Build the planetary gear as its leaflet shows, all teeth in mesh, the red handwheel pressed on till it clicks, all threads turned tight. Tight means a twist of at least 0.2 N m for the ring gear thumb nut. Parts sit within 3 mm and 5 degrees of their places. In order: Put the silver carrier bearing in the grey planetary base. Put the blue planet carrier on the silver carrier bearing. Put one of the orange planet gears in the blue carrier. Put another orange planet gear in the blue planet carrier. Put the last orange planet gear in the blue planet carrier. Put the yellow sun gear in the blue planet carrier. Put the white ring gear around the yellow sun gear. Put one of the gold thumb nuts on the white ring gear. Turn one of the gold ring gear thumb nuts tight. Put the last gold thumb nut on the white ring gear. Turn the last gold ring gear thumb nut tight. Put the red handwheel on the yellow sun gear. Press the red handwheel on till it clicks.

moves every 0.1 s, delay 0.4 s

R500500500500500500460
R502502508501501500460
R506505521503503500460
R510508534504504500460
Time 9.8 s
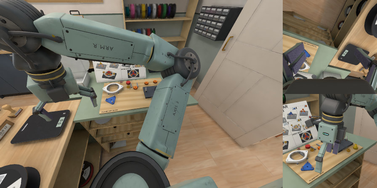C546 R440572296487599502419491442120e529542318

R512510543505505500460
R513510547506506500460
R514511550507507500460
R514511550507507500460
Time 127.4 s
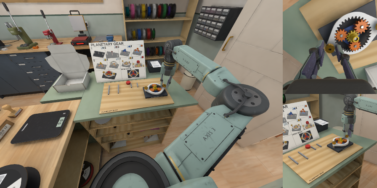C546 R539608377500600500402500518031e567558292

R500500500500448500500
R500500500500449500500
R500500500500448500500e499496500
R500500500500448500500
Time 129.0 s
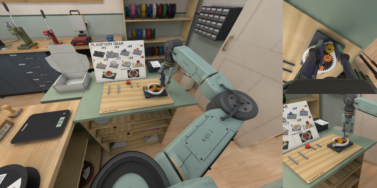C546 R538607377500600500566500425030e568565294

R500500500500500500504
hold
hold
hold
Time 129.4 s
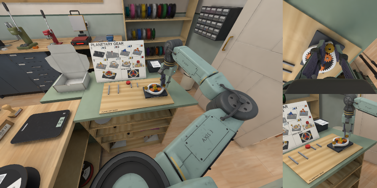C546 R538607377500600500566500425025e568565294

hold
R500500500500522500500
R500500500500544500500
R500500500500552500500
R500500500500553500500
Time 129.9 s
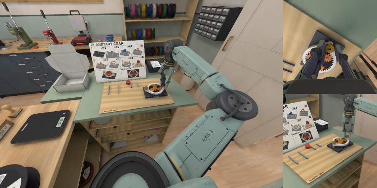C546 R538607377500600500566500425025e568565294

R500500500500552500500
R500500500500552500500
R500500500500551500500
R500500500500552500500
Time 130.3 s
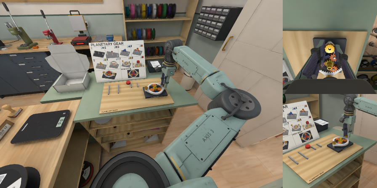C546 R538607377500600500509500400025e568563294

R500500500500553500500
R500500500499553500500
R500500500499552500500
R500500500500552500500
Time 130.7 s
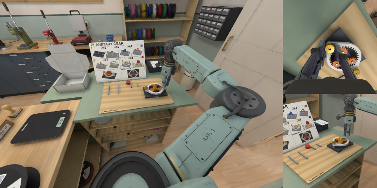C546 R538607377500600500436500423025e568560293

R500500500500552500500
R500500500500552500500
R500500500500551500500
R500500500500552500500
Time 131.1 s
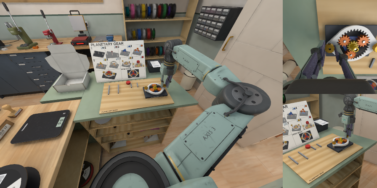C546 R538607377500600500400500493025e567557292

R500500500500553500500e499497500
R500500500500552500500
R500500500500553500500
R500500500500552500500e500500500
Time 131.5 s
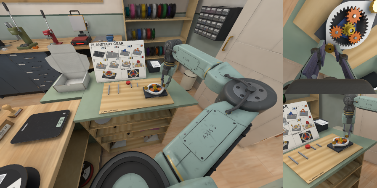C546 R538607377500600500425500566025e566552291

R500500500500552500500e502506501
R500500500500551500500
R500500500500551500500
R500500500500548500510
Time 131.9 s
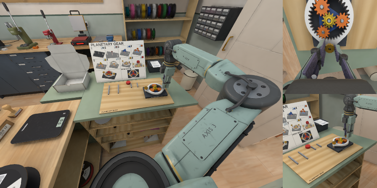C546 R539608377500600500496500600025e565550291

R500500500500530500506
R500500500500511500500
hold
R500500500500496500500
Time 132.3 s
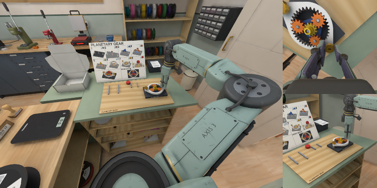C546 R539608377500600500567500574025e565549291

R500500500500478500500
R500500500500458500500
R500500500500450500500
R500500500500448500500
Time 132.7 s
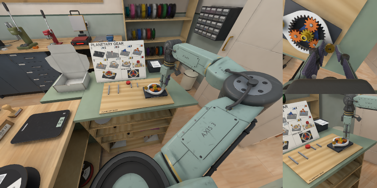C546 R538608377500600500579500561031e564547291

R500501500500448500500
R500500500500447500500e504514502
R500500500500447500500
R500500500500448500500
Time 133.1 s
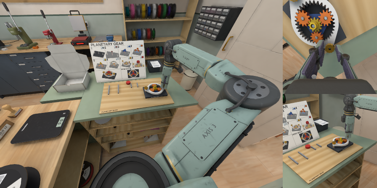C546 R538608377500600500529500596031e565550291

R500500500500448500500
R500500500500448500500
R500500500500449500500
R500500500500448500500
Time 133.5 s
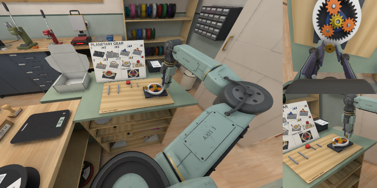C546 R539607377500600500451500587031e567555292

R500500500500449500500
R500500500500448500500
R500500500500447500500
R500500500500447500500
